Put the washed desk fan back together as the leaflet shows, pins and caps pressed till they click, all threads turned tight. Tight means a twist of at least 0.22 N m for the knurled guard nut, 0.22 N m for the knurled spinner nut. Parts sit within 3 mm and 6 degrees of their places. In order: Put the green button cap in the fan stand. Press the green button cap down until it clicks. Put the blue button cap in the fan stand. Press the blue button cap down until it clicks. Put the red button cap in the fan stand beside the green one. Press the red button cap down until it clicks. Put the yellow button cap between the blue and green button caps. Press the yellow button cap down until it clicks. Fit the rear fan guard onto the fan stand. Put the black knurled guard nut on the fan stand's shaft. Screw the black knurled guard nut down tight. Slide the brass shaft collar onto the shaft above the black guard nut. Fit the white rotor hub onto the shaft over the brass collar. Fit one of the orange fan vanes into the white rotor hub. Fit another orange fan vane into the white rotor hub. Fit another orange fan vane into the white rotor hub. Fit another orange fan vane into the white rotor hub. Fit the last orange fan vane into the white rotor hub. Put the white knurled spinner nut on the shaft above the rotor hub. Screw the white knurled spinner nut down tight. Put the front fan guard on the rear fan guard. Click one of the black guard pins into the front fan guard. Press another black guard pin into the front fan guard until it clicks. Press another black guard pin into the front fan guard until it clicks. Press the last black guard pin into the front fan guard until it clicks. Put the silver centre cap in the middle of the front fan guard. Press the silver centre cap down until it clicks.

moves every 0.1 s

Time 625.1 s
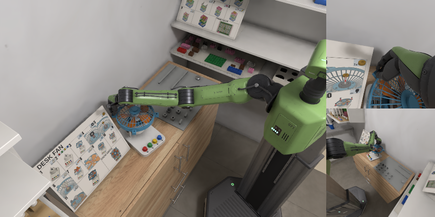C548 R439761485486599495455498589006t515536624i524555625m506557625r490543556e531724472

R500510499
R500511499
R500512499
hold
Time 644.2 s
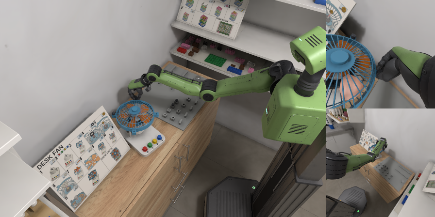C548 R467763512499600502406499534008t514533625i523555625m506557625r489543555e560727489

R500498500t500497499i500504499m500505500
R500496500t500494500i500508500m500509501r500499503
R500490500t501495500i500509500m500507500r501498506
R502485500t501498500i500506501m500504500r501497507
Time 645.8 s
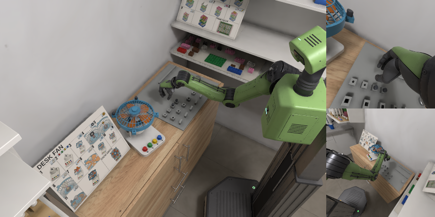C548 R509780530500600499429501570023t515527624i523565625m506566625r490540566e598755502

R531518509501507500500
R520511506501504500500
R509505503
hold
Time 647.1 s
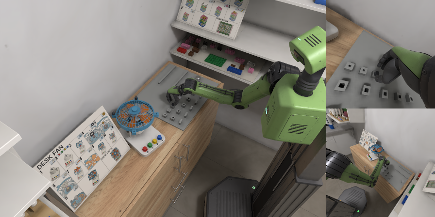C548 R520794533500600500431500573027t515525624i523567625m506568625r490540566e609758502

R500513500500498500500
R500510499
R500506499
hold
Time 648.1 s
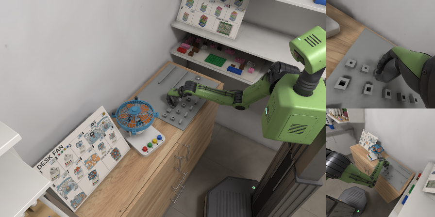C548 R520798533500600500430500572018t515530624i523563625m506563625r490540566e610759501

Rt500504500i500495500m500495500
Rt500504500i500495500m500495500
Rt500504500i500495500m500495500
Rt500499500i500494500m500499500
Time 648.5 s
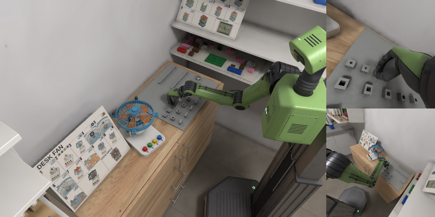C548 R520798533500600500430500572010t515533625i524558626m506558626r490540566e610759501

Rt501507498i500497499m500497498
Rt502516494i499494497m499494496r500500497
Rt502520493i498494496m499492496
Rt501515495i498494497m500494497r500500497
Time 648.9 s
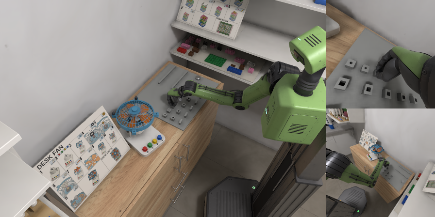C548 R520798533500600500430500572007t515535624i524556625m506557625r490540563e610759501

R500496500i498493497m500493497r500500497
R500490500500501500500
R500481500500502500500t501515495i499492497m500492497r500500497
R500473500500504500500r500501497
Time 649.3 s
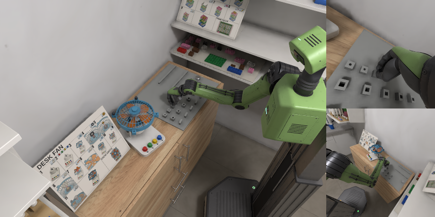C548 R520794533500600500431500573007t515535624i524557625m506558625r490540560e610758502

R499461500500505500500
R498449500500506500500t501516495i498492497m499491496r500501498
R495442496500504499500t501517494i497491497r500501498
R490441489498501498500t501519493i497490496m499489495
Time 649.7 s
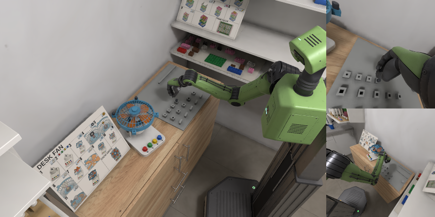C548 R520777533499600500436500577006t516536624i524556625m506558625r490541558e603755505

R482449477497495498500r500501499
R473462464496488498500r499501499
R467475455496482498500
R464483450496478498500
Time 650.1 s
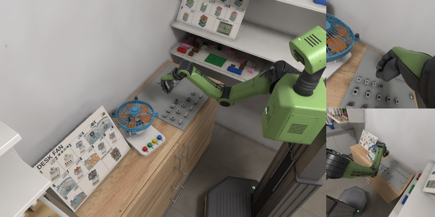C548 R511758521502600496428505569006t516536624i524556625m506557625r490543556e586750498

R465486447497477499500
R466485446498477500500
R468483445498477501500
R470480444499477501500
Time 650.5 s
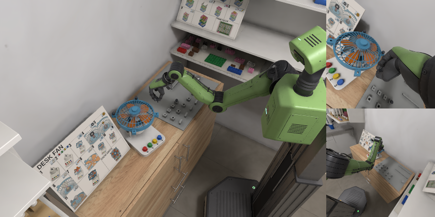C548 R495751497506600493408508538006t516536624i524556625m506557625r489543556e573744484

R473478444500476502500
R476476444501477503500
R477477444501477504500
R476481445502478504500
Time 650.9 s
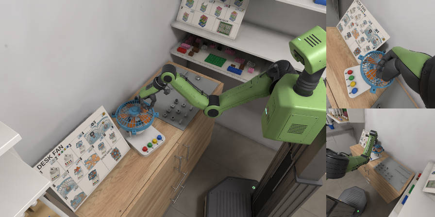C548 R485742476505600496401505509006t516536624i524556625m506557625r489543556e563736469

R473496451502481504500
R469514461502486504500
R470529474501492503500
R475536487
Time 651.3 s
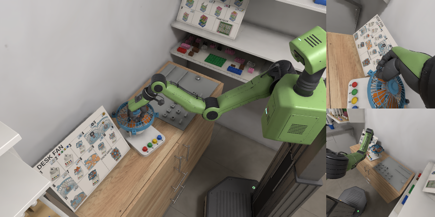C548 R471745457500600500402500483006t516536624i524556625m506557625r489543556e559730460

R483534496
R492525500
R498516501
hold
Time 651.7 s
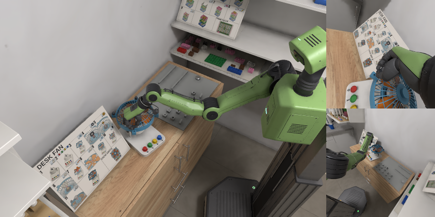C548 R467756456500600500402500483006t516536624i524556625m506557625r489543556e559731460

hold
hold
Rt500519493
R500501500
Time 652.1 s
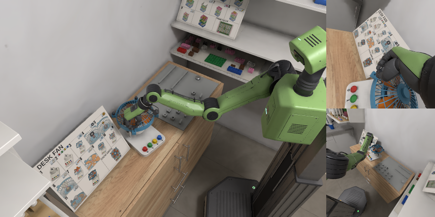C548 R467756456500600500401500483006t515536624i524556625m506557625r489543556e559731460

R501503500500500501500
R501505500
R501505500
R500504500
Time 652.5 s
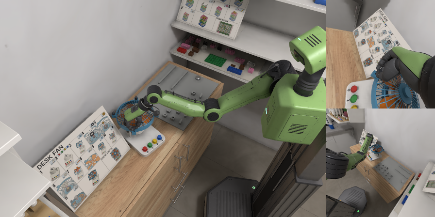C548 R467758456499600500401499483006t515536624i524556625m506557625r489543556e560732460

R500505500
R500505500
R500504499
R500504499
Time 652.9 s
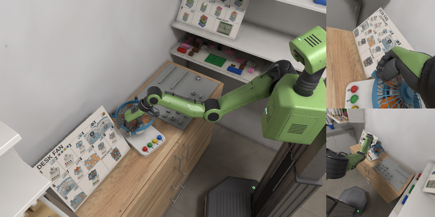C548 R467759456498600500401498483006t515536624i524556625m506557625r489543556e561733460

R500505499
hold
R501504500
hold
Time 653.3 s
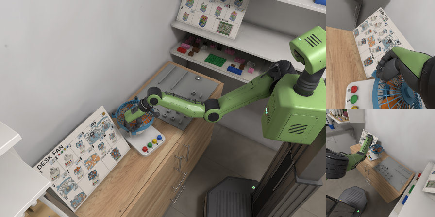C548 R467760456498600500401498483006t515536624i523556625m506557625r489543556e561733460

hold
R500504499
R499504499
R500504499
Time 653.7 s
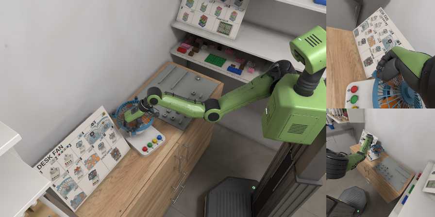C548 R467760456498600500401498483006t515536624i523556625m506557625r489543556e561733460

R501505499
hold
R501504499
hold
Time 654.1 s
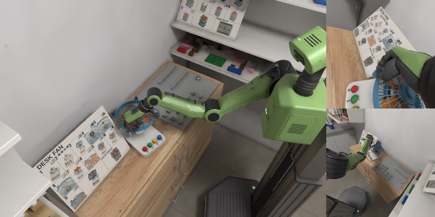C548 R467761456498600500401498483006t515536624i523556625m506557625r489543556e561733460

hold
hold
R500504500t501522491i498489495m500487493
R500506500
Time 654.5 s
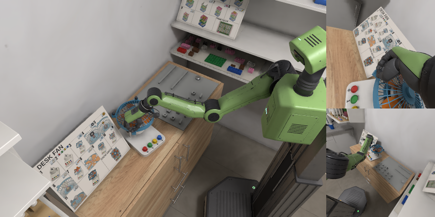C548 R467761456498600500401498483006t515536624i524556625m506557625r489543556e561733460

R501509499t501523491i498489496
R501511499
R501513499
R501515499
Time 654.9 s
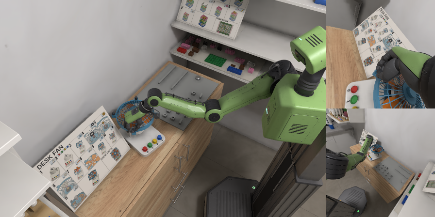C548 R467762456498600500401498483006t513536624i524555625m508558625r489543556e561734460

R501517500
R501516500t505524490m498487494
hold
hold
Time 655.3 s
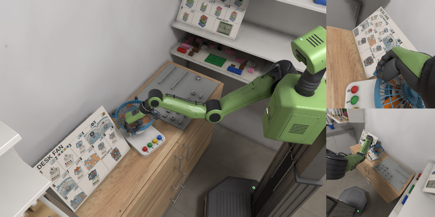C548 R467763456496600500402496483006t513535624i524554624m507558625r489543556e562734460

R500512501t503518493i498493497m498490496
R500507501t501506498i499498499m500497499
R500503500t500499500i500501500m501501500
R500500500t500498500i500502500m501503500
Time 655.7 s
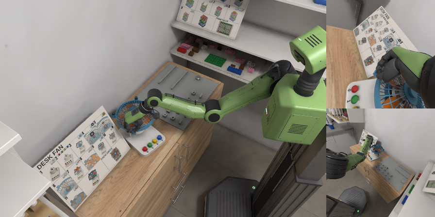C548 R467763456498600500401498483009t513533624i524555624m507559625r489543556e561734460

R500498500t500497500i500504500m501504500
R500496500t500496500i500505500m500504500
R500490500t501495500i500509500m500506500r500498504
R502484500i500507501m499504501r501497506
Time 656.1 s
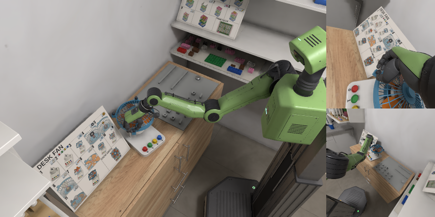C548 R467760456499600500402499483020t513529624i524563624m507565625r489541558e561733460

R509475501t502498501r501497507
R518468502500499500500r501499506
R525459504
R529455508500501499500r500501503
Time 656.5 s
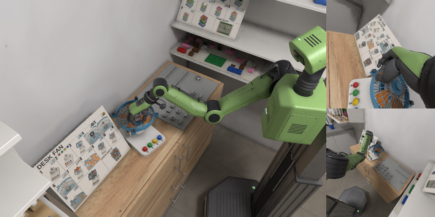C548 R475745457498600500402498482023t515528625i524565625m507566626r490540565e562734459

R530465519499506497500
R530482530498512496500
R526504542497518495500
R522520550497522494500
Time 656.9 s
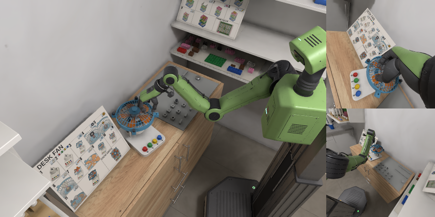C548 R487741471503600496400503502023t515528625i524565625m507566626r490540566e564737465

R520528554498524494500
R520530555498524495500
R522529554499524496500
R524527554500524497500
